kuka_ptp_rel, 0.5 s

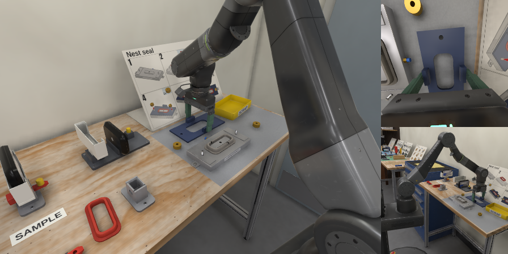R joints -1 48 73 0 59 -104, 632 -56 22, 0 0 -100, 97 25 0, 99. Torso joints 449. Base. Camera 42 321 440, 73 -43 -53, -49 -87 2

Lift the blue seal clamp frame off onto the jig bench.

PTP_REL {A1 -0.23, A2 0.31, A3 0.02, A4 -0.54, A5 -0.12, A6 0.53}
GRIP(110.0)
